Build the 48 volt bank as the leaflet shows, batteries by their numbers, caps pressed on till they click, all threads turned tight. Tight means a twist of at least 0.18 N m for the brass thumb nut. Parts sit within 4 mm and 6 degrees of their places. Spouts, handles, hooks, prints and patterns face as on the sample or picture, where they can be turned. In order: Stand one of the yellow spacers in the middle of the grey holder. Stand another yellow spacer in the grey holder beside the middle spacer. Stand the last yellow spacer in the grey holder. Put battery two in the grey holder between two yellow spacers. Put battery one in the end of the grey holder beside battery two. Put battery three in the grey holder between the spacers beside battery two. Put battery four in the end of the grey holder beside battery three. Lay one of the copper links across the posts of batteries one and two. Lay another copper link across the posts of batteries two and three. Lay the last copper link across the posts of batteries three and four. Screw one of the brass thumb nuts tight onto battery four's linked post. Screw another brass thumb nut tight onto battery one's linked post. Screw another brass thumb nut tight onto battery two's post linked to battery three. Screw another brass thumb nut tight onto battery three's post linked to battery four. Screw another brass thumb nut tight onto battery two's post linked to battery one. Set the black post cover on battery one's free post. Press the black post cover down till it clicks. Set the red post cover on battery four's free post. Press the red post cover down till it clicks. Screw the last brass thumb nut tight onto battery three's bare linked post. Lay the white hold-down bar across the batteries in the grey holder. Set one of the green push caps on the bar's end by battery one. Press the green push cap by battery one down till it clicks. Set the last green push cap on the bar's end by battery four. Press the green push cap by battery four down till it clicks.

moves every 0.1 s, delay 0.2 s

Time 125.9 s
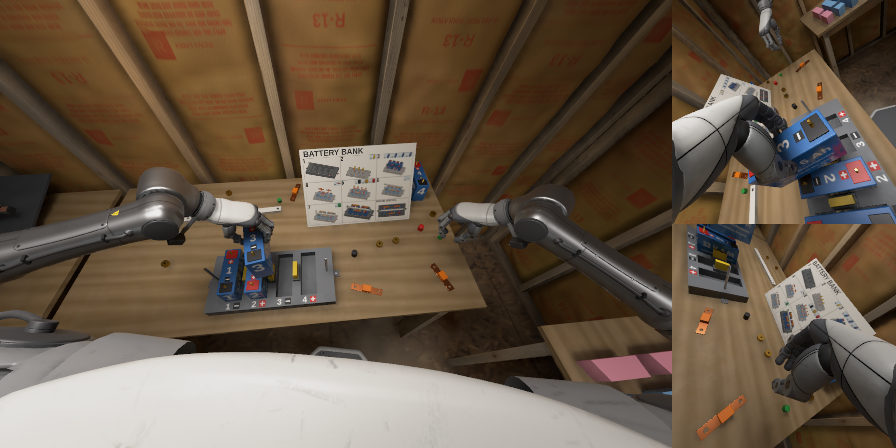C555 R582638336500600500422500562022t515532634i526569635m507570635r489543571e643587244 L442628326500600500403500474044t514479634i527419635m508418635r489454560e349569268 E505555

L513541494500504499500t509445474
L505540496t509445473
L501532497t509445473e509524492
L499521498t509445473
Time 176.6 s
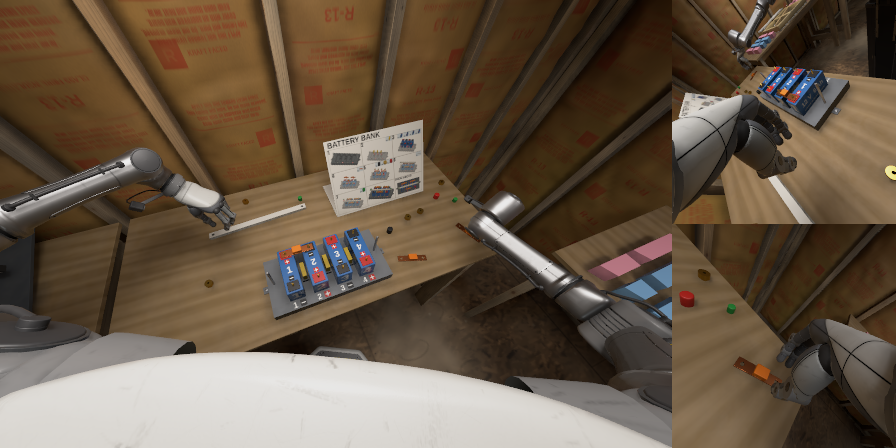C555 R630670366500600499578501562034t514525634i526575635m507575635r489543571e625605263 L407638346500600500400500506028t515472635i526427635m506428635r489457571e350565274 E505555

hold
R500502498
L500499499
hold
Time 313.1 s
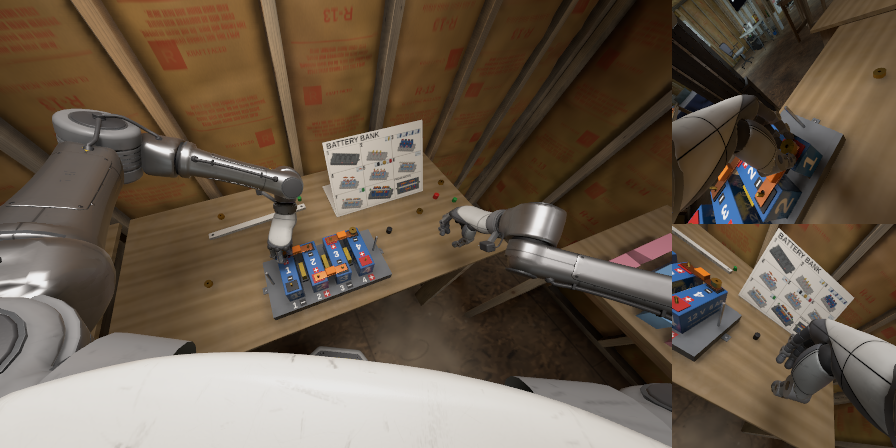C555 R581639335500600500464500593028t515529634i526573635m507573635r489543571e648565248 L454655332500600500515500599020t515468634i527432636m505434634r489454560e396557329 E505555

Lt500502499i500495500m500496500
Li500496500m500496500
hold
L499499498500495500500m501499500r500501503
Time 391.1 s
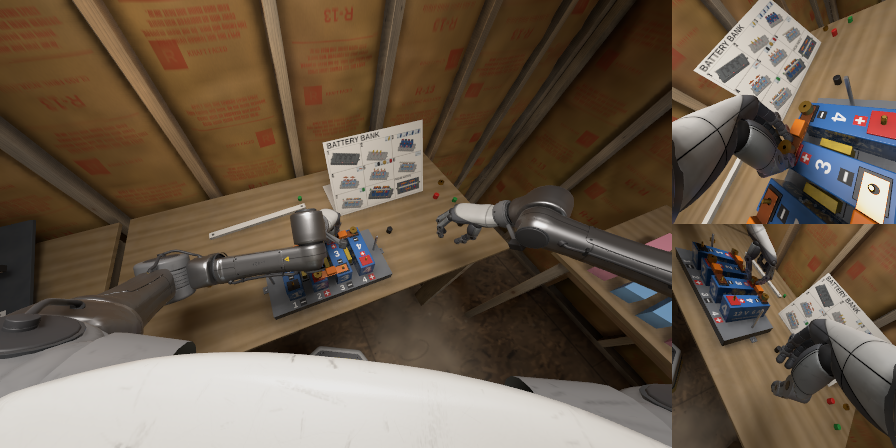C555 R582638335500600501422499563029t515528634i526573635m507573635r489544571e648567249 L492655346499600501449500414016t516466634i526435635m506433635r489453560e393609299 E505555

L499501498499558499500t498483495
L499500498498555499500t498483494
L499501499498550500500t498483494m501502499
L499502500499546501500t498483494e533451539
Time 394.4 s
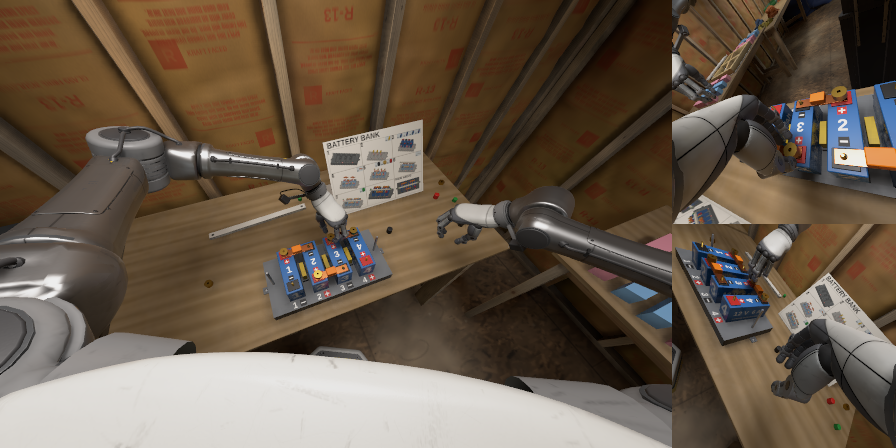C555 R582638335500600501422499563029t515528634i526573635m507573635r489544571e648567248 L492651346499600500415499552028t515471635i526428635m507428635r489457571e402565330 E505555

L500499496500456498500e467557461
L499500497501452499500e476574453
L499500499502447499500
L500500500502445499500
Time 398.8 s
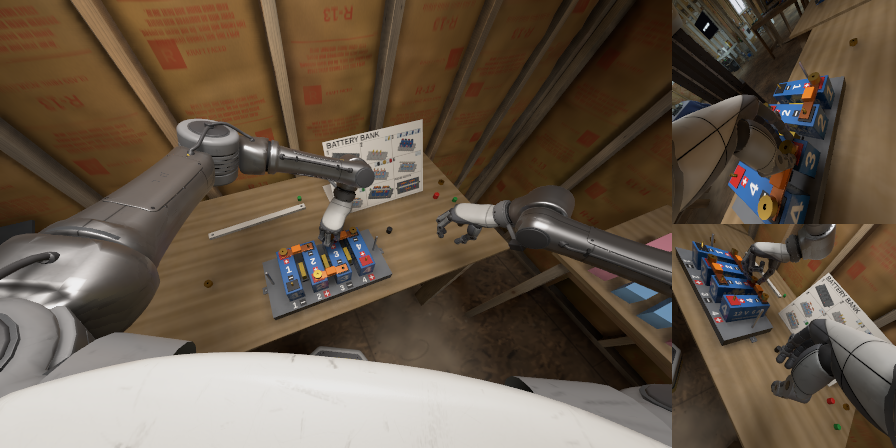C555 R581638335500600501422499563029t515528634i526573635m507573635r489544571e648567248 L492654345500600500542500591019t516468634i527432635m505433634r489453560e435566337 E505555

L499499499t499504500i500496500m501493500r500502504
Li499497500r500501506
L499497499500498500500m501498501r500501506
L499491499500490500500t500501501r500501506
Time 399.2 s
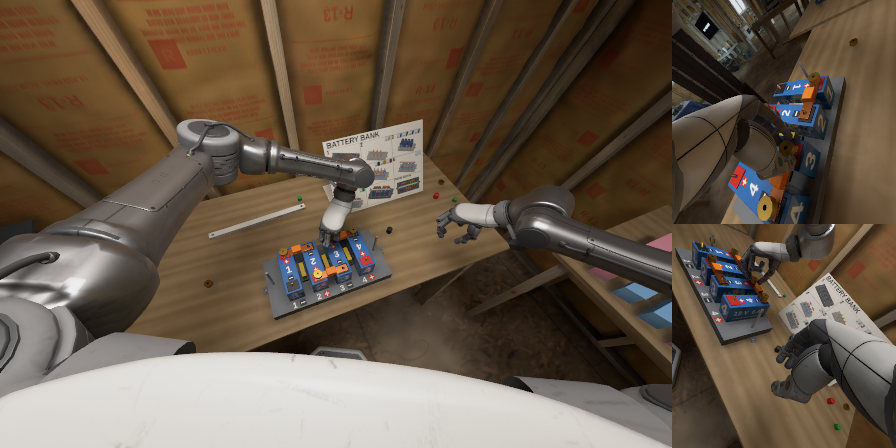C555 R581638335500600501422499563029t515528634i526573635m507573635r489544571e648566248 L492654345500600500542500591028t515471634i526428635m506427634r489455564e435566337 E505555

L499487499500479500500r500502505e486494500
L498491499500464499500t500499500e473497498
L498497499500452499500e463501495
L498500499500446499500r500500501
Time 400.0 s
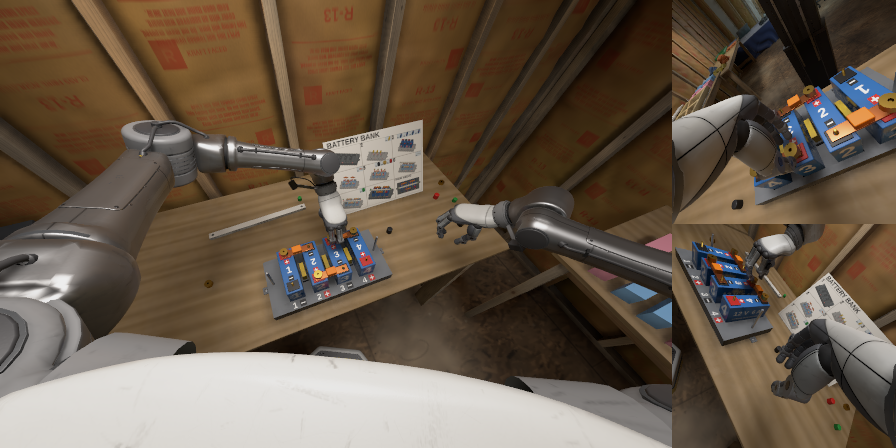C555 R581639335500600501422499563029t515528634i526573635m507573635r489544571e648567248 L492651345499600500440499580028t515471634i526428635m506427635r489457571e410564333 E505555

L498500499501451499500
L499499498501455499500e469500485
L501498496500459498500e466537472
L500499496500458498500e467563461
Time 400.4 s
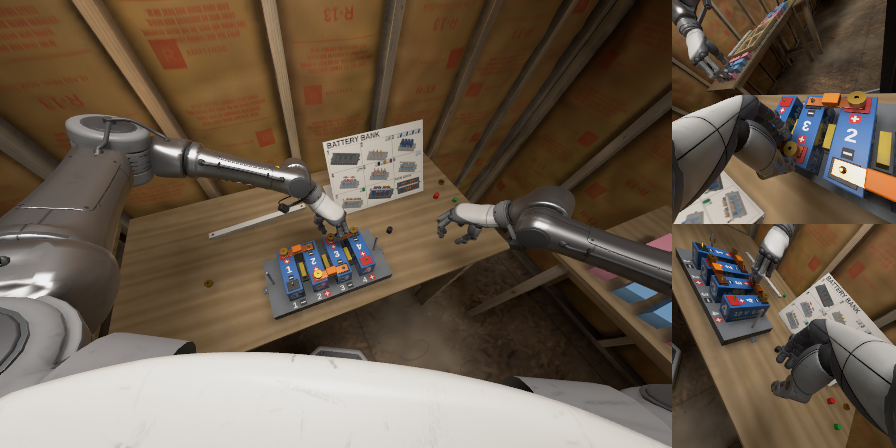C555 R582638335500600501422499563029t515528634i526573635m507573635r489544571e648566248 L492651346498600500403498522028t515471634i526428635m506427635r489457571e395560328 E505555

L498501498501453499500e476573455
L499500499502448499500
L500499499502445499500
L500499500502444500500
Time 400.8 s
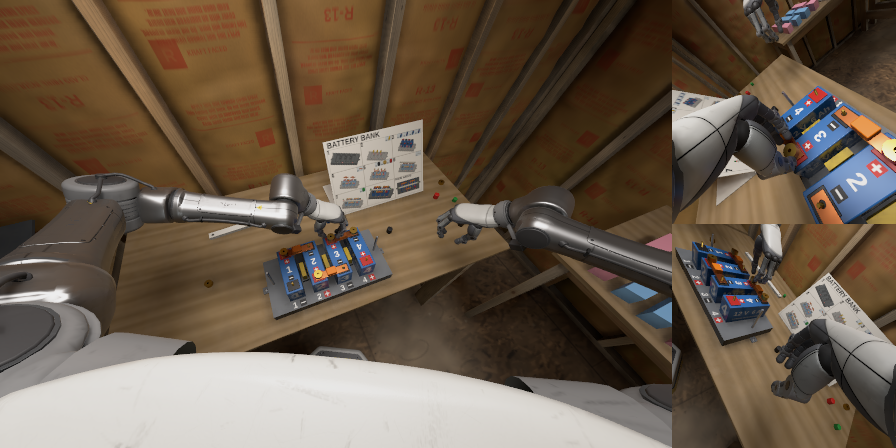C555 R582638335500600501422499563029t515528634i526573635m507573635r489544571e649567248 L492651345499600498409499458028t515471634i526428635m506427635r489457571e386587312 E505555

L500500500502444500500
L500500499502445500500e545551479
L500499499502445501500
L500501499501449501500
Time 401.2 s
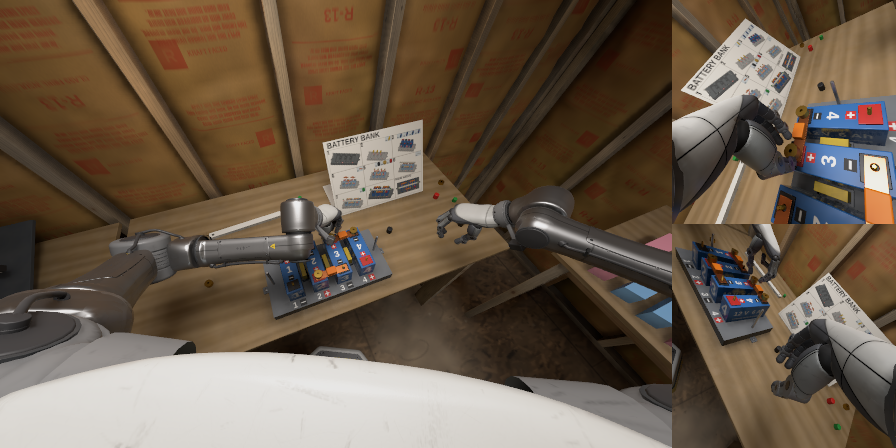C555 R582638335500600501422499563029t515528634i526573635m507573635r489544571e648567249 L492651346501600499466499406028t515471634i526428635m506427635r489457571e397612299 E505555

L500506498501461501500e547526489
L499510498501475502500t500498500i500501500m501502500e530514493
L499508498500488502500t501496500i500503500m501505500
L499504498500496501500m500505500
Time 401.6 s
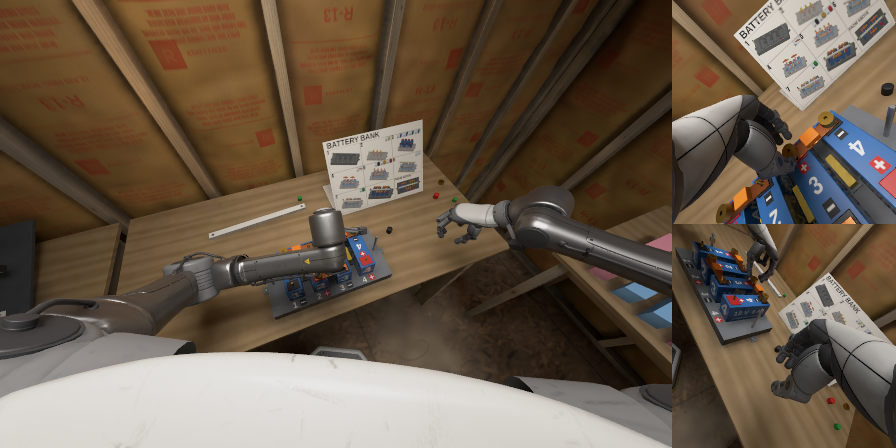C555 R581639335500600501422499563029t515528634i526573635m507573635r489544571e648567249 L492653346501600500522500403027t515471634i526428635m507428635r489457571e415623294 E505555

L498501499t501496500i500503500m500505500
Lt500501500i500503501m500504500
Li500503501m500500499
L499499499500507500500t500496499i499500500m500502499
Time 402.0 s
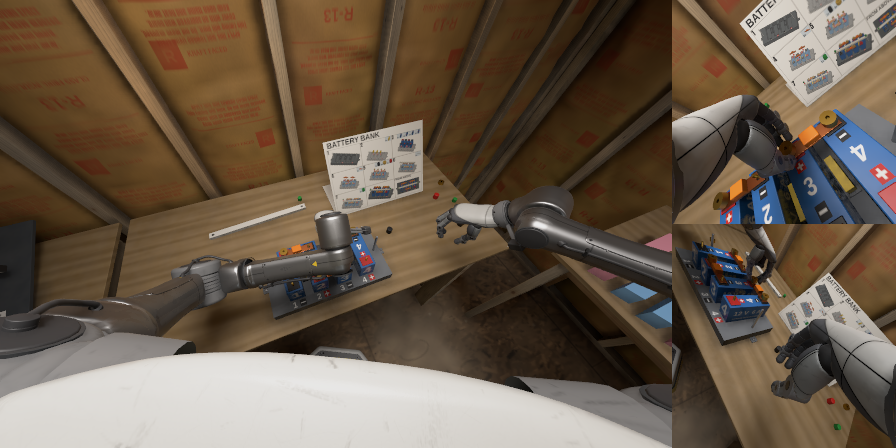C555 R581639335500600501422499563029t515528634i526573635m507573635r489544571e648567249 L492655346500600500526500403021t515469634i526432635m507432636r489457571e417624294 E505555

L499499499500526500500t503473491i498510496m499512495r500500498
L499499499500543500500t506455479i497520491m498522489r500500497e451472514
L498499499500551499500t508448469i497525488m498527485r500500497
L497499500500553499500t507449470i497523489r500500497
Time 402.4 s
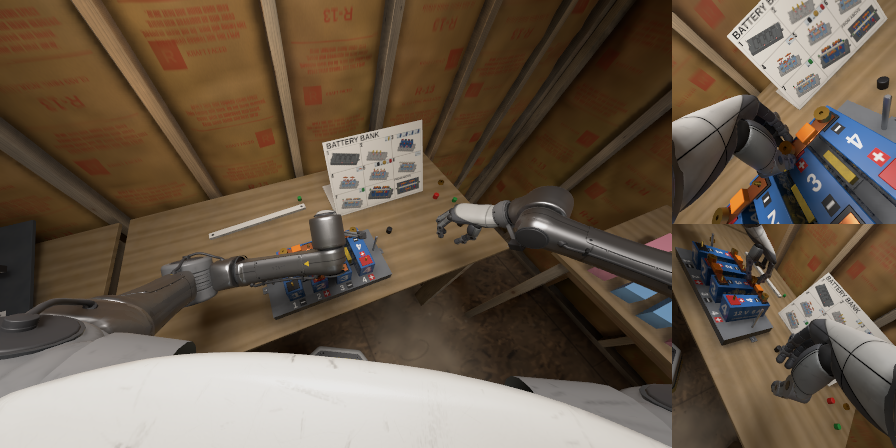C555 R581639335500600501422499563029t515528634i526573635m507573635r489544571e648567249 L492655346499600500493500400016t516466634i525435634m505434635r489457570e406618296 E505555

L497499501500553499500t507450470i498525489m502527485r500500497e455449523
L497499501499553499500t507451470m500527485r500500497
L498499501499553499500t505455475i493511495m499525487r500500497
L499499501499552499500t504462481i493503498m500522489r500499497
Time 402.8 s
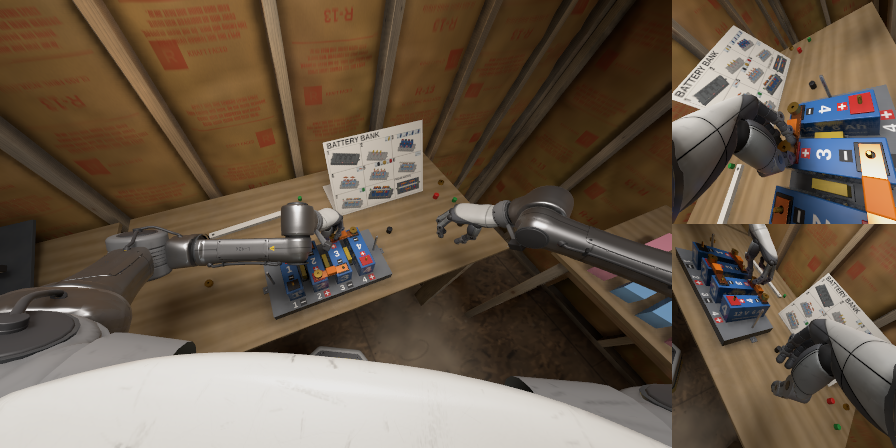C555 R582638335500600501422499563029t515528634i526573635m507573635r489544571e648567249 L492655346499600501433500425010t516464633i530444632m506433635r489457566e392605303 E505555

L499499501499548499500t502469486i494501499m501518491r500499497
L500500501498544499500t501476491i496502499m501514494r500499497
L500501502498541500500t500484495i497501500m500510496r500499497
L501501502499539501500t499489497i498500500m501508497e536456532
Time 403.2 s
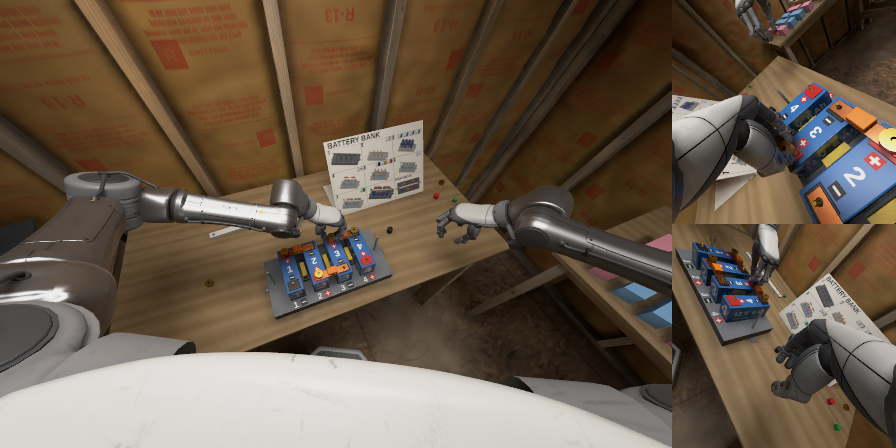C555 R582638335500600501422500563029t515528634i526573635m507573635r489544571e649567249 L492655345500600501401500487013t516465633i527437634m506433635r489456563e388579318 E505555

L501501502500539502500t500485495i498502499m501509497r500499499e531495517
L502500500499544501500t501477492i497509497m501513495r500498499
L500500498499550501500t503466485i496516494m500517492r500499500
L501500498499553501500t505458478i496522491m499522489
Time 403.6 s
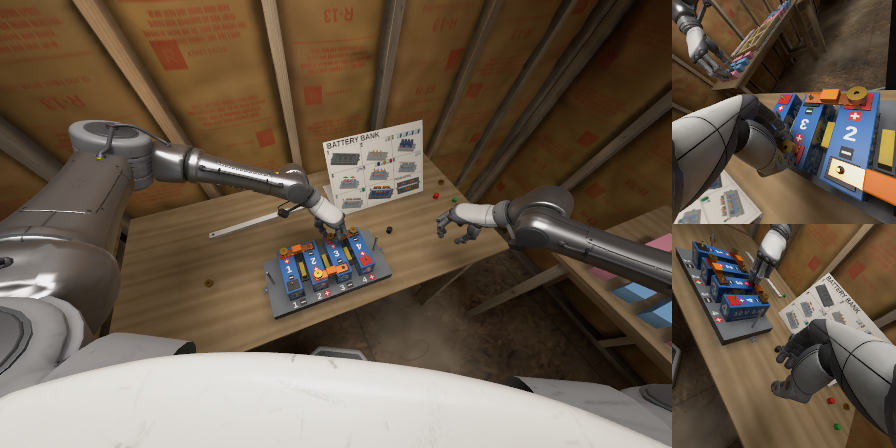C555 R581639335500600501422499563029t515528634i526573635m507573635r489544571e648567249 L491655346500600501409500542015t516466634i526433635m506435634r489454560e397561329 E505555

L501499497499554501500t504458478m499523488e553507515
L500499497499554501500t504458478m498522488
L499500497500553501500t504460481i495519493m497520490e551500510
L500499497500553501500t503466484i496516494m501517491
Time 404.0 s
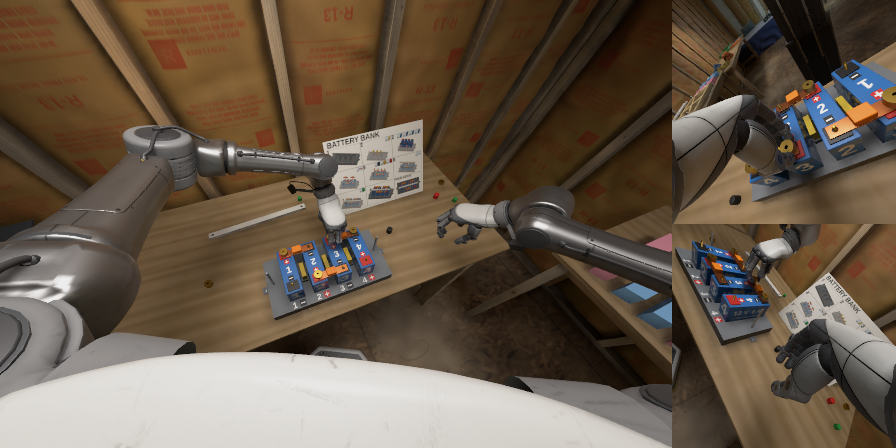C555 R581638335500600500422500563029t515528634i526573635m507573635r489544571e648566248 L492655346501600500463500593014t516465634i527434635m507435635r489454560e414566334 E505555

L500499497500552501500t501474489i497512495m502514493
L499500498500536501500t500489497i498505498m497508497e532498503
L499499498500518501500t500499500i499500500m496502500
Lt500499500m498501500
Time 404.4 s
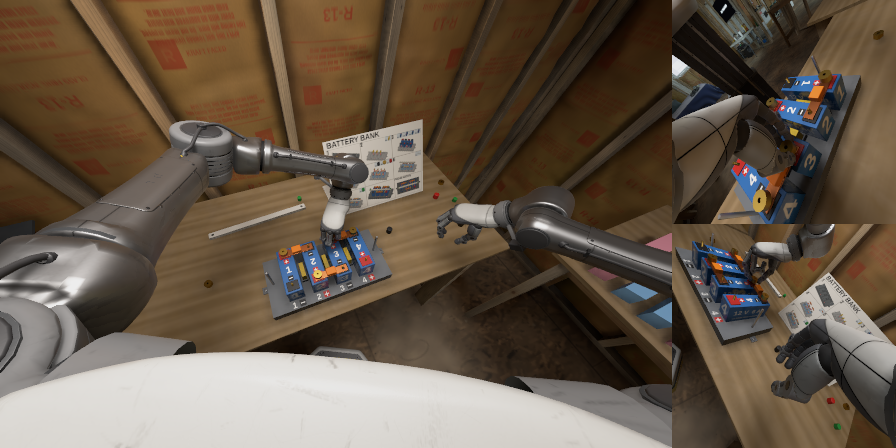C555 R581639335500600500422499563029t515528634i526573635m507573635r489544571e648567248 L491655346500600500537500593015t516466634i526434635m506435635r489454560e433566337 E505555

Lt500499500i500499500m499500500
L499500498t500499499m499499499
Lt500501499i500497500m499497499
Lt499504499i500494500m500493500r500501503
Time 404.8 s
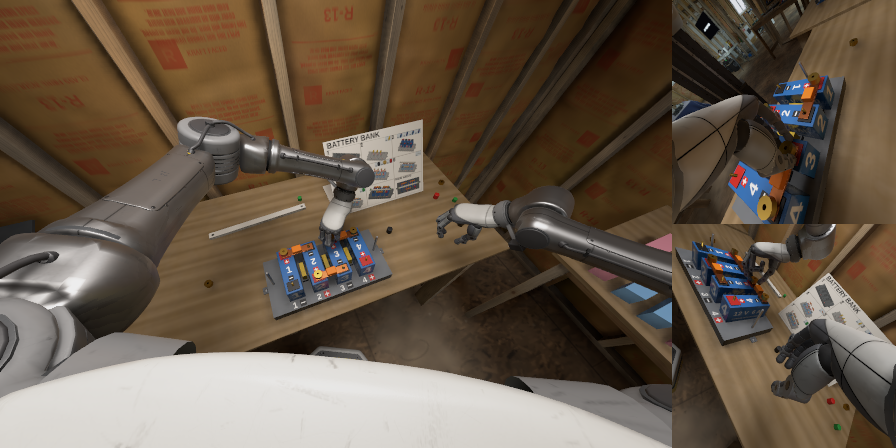C555 R581638335500600501422500563029t515528634i526573635m507573635r489544571e648567248 L492655345500600500542501591018t515468634i526433635m503435635r489454560e435565337 E505555

Li500494501m502494501r500502506
L499498499i500497500m503496501r500503507
L499493499500493500500t500501500m503498500r500502507
L499487499500483500500t500500501m502499500r500501505
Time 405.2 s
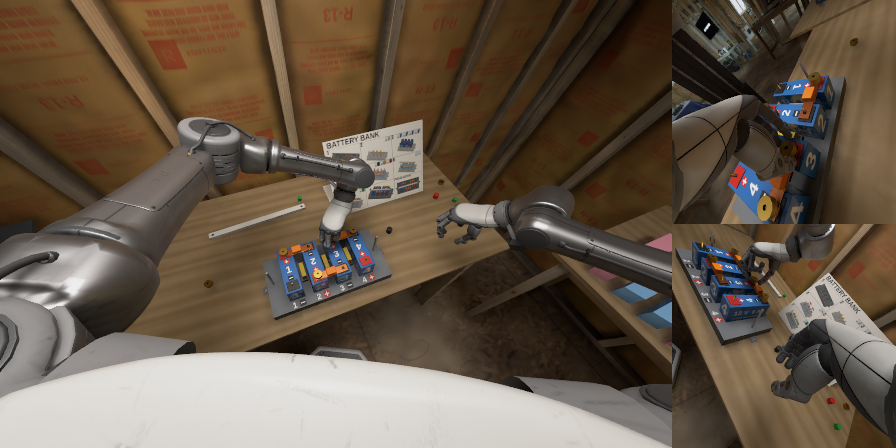C555 R581638335500600501422499563029t515528634i526573635m507573635r489544571e648567248 L492655345500600499542501591028t515472633i526426635m504429635r489456566e435565337 E505555

L498489499500468499500
L498495499500455499500r500500502e465501496
L498499499500447499500e457501493
L499499499500445500500
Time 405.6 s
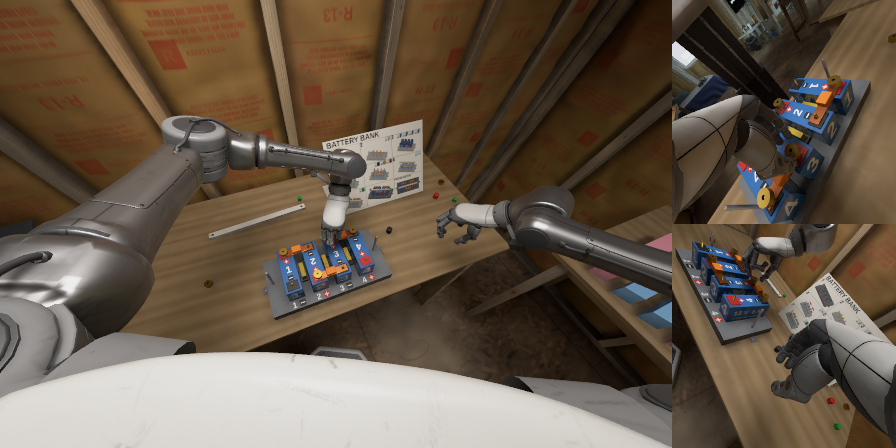C555 R581638335500600501422499563029t515528634i526573635m507573635r489544571e648567248 L492651345500600500501500600029t515472634i526427635m506428635r489457571e425564337 E505555

L499500499500445499500e453499488
L499500499500446499500
L498500499501448499500
L498499499501450499500e466486489
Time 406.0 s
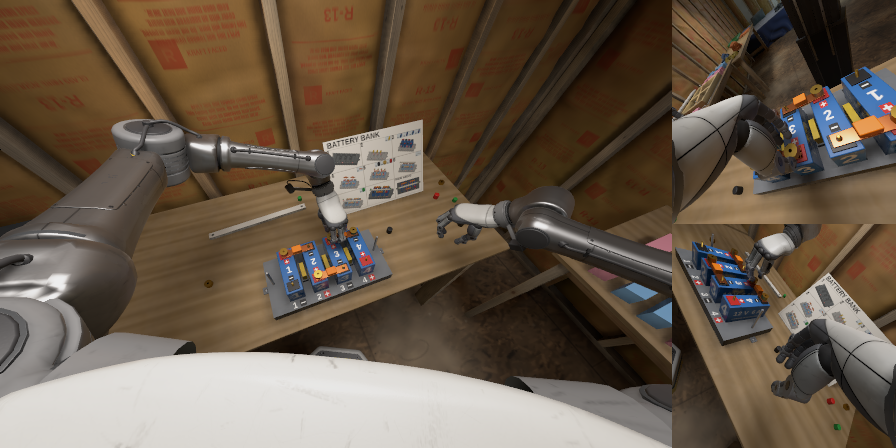C555 R581639335500600501422499563029t515528634i526573635m507573635r489544571e648567248 L492652345499600500437499578028t515472634i526427635m506428635r489457571e411564334 E505555

L499499499501453498500e470491488
L500499497500458498500e468519479
L501499495500459498500e467552467
L500500497501455499500e472570458
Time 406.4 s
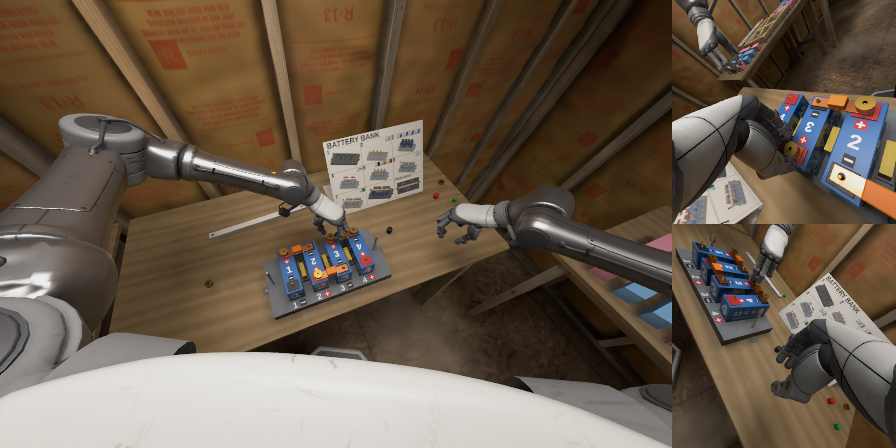C555 R582639335500600501422499563029t515528634i526573635m507573635r489544571e648567248 L492651346499600500402499519028t515472634i526427635m506428635r489457571e396559329 E505555

L499500498502449499500e484581452
L499499499502445499500
L499500500502444499500
L500499500502445500500
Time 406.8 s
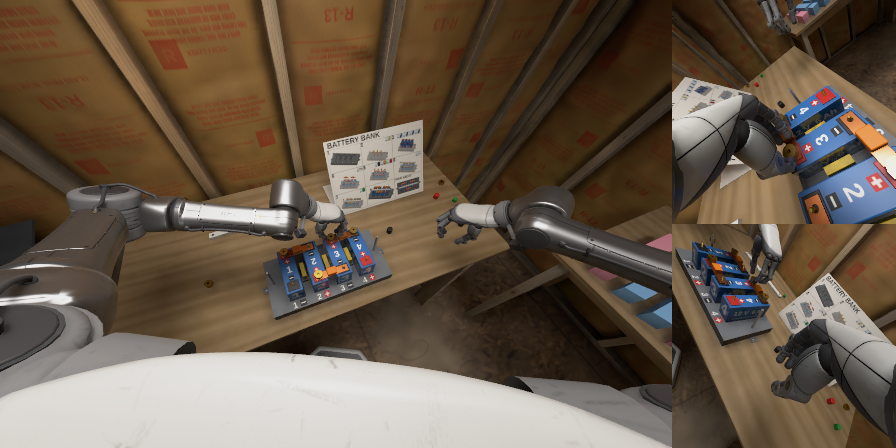C555 R582638335500600501422499563029t515528634i526573635m507573635r489544571e649566248 L492651345499600499411499454028t515472634i526427635m506428635r489457571e386583314 E505555

L500500500502445501500
L500500499502445501500
L500500499501446501500e559541485
L500504498501457501500
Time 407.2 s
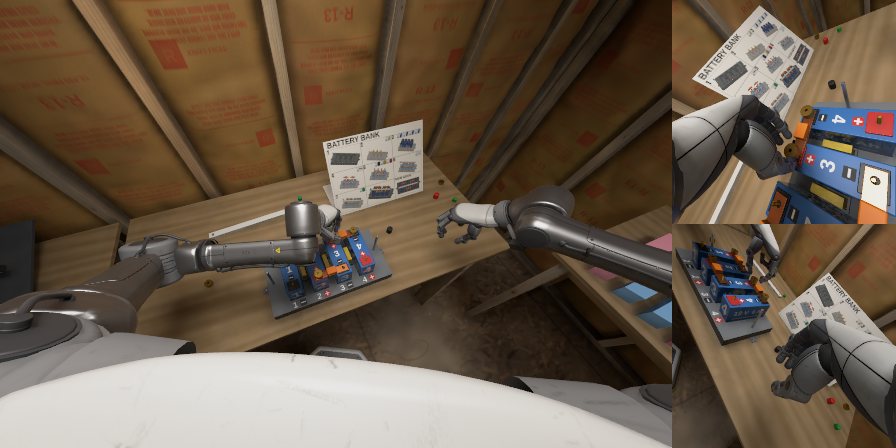C555 R582638335500600501422499563029t515528634i526573635m507573635r489544571e648567249 L492651346501600499479500402028t515472634i526427635m506428635r489457571e401615298 E505555

L500510498501471501500t500498500m500501500
L499510498501485502500t501495500i500503500m500504500
L498505499m500505500
Lt501495500i500503500m500505500
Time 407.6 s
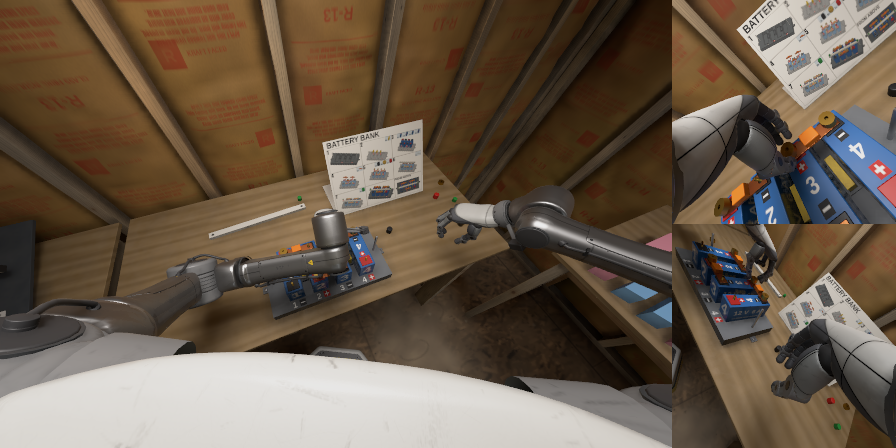C555 R581638335500600500422499563029t515528634i526573635m507573635r489544571e648567249 L492654346500600500525500403026t515470634i526427635m506429635r489457571e416624293 E505555

L499500499500500500500t500501500i500503500m500504500
Li500503501m501500500
L499500499500502500500i500504501
L499499499500519500500t501492498i499502499m500504498e477487508
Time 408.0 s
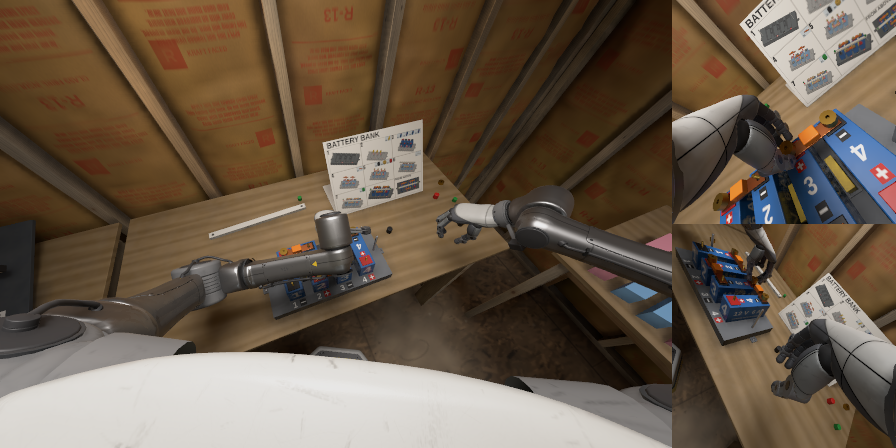C555 R581638335500600501422499563029t515528634i526573635m507573635r489544571e648567249 L492655346500600500526500403021t515469635i526431635m507432636r489457571e417624293 E505555

L499499499500539500500t503470489i498512495m499515493r500499498
L498499499500550499500t506455478i496520491m498523489r500500497e445464516
L498499499500553499500t508448469i496523489m498527485r500500497
L498498500500553499500t507449469r500500497
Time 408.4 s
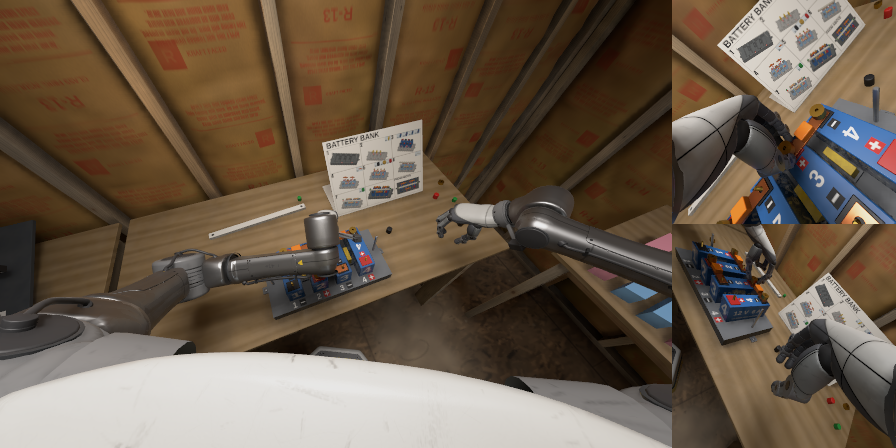C555 R581639335500600501422499563029t515528634i526573635m507573635r489544571e648567249 L492655346499600500481500402016t516466634i525435634m506433635r489456570e402616297 E505555

L498498500499553499500t507450469i498524489r500500497e463445526
L498499500499553499500t507452471i499523489m499526486r500500497
L498499500499553499500t505455475i501522491m499524488r500500497
L498499501499549499500t504457478i504520492m500521490r500499497
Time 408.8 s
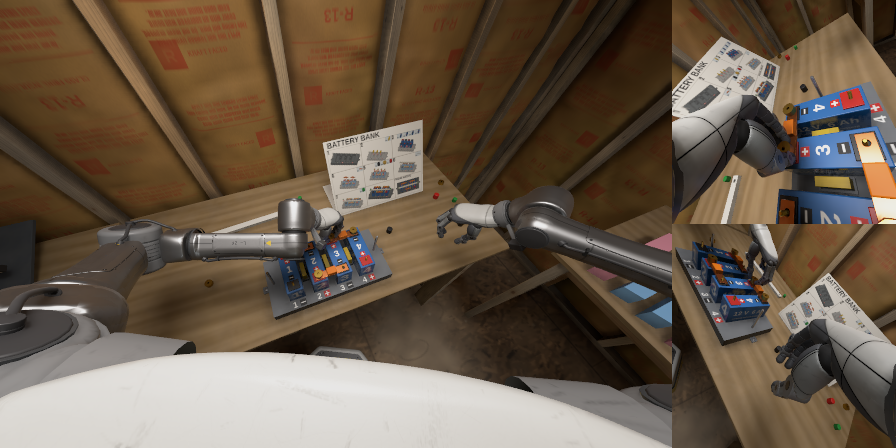C555 R582639335500600501422499563029t515528634i526573635m507573635r489544571e648567249 L493655345499600500418499443015t516466634i518434634m506434634r489456566e388595308 E505555

L499500501499546499500t503461481i502518493m500518491r500499497
L499501500499543500500t502465484i500513495m499515493r500499497
L499501501499540501500t501471489i499508497m499512495e538444538
L500501502499538502500t500476491i500506498m500510496r500499498e532481522
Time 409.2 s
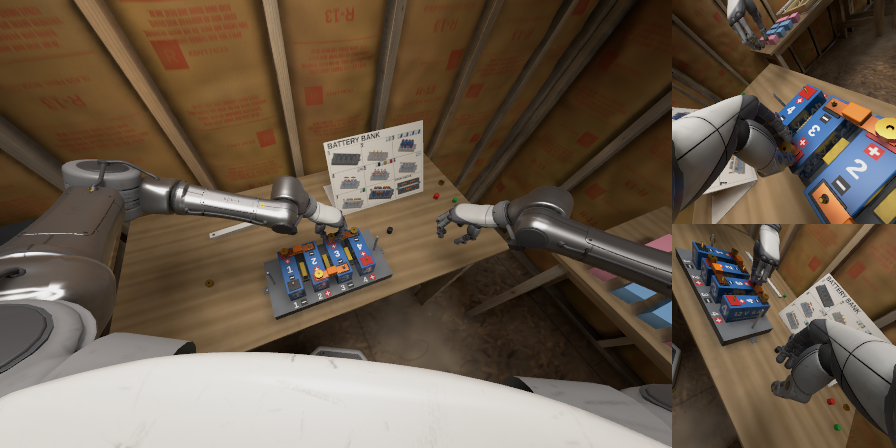C555 R582639335500600501422500563029t515528634i526573635m507573635r489544571e649567249 L493655345502600501400501505015t516466634i525436634m506435634r489455562e392567324 E505555

L501501501499542502500t499479492i499506498r500498499
L501500500499549502500t502477492i499507497
L501499500499553502500t503472489i498510496m500515494
L502499500499554501500t504463484i497514495m499520491
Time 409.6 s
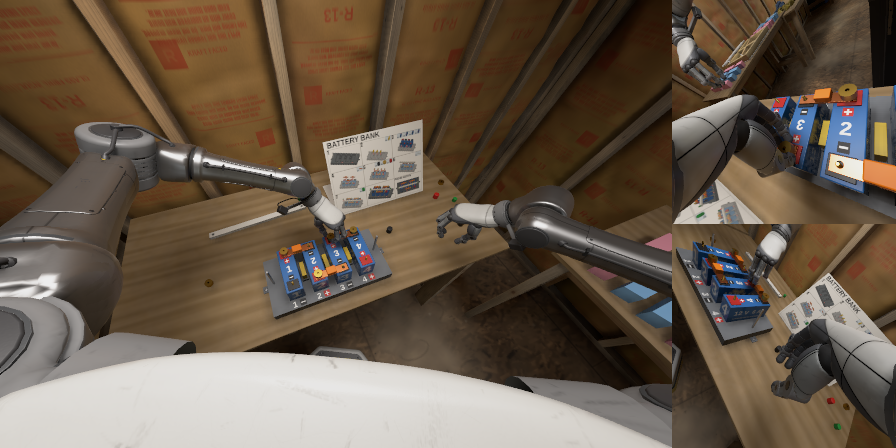C555 R582638335500600501422500563029t515528634i526573635m507573635r489544571e648567249 L492655346501600501420500560016t516466634i525435634m506433635r489454560e403564331 E505555

L502499499499554501500t505458479i497517493m499523489e554504513
L502499498500554501500t506456477i497518493m499524488
L501499498500553501500t506457477e552498509
L501499498500553501500t505460480i498516494m500521490
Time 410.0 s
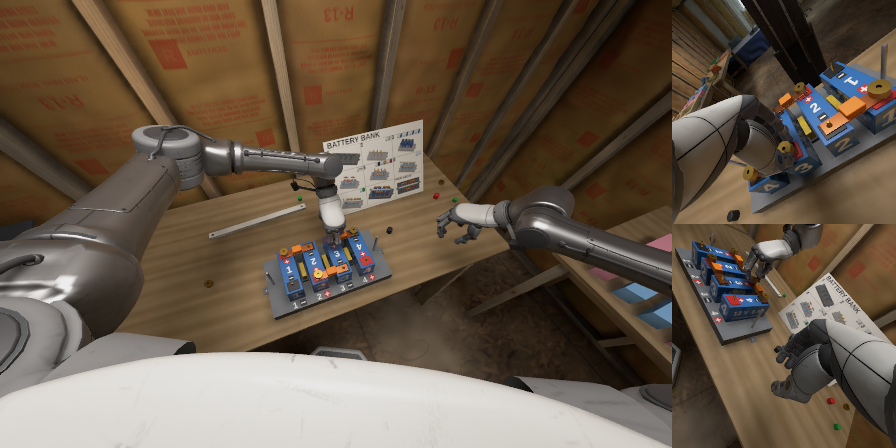C555 R582639335500600501422500563029t515528634i526573635m507573635r489544571e648567248 L492655346501600500475500597015t516465634i525436634m506433635r489453560e417567334 E505555

L503498497500542501500t502480493i499506498m503511495
L503498496500523501500t500502501i500497501m505500501
L502499495500509500500t500502500m505499500
L501499496t500502500i500497500m501500500
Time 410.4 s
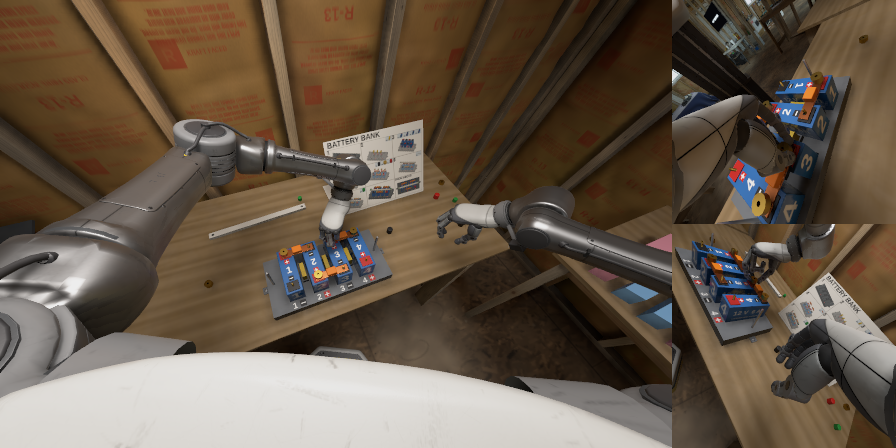C555 R582639335500600500422500563029t515528634i526573635m507573635r489544571e648566248 L491655346500600499538501593012t516464633i525438634m501434635r489453560e433566337 E505555

Li500498499m501499499
L501499498t500500499i500498500m501498500
Lt500502500i500495501m501496500
hold
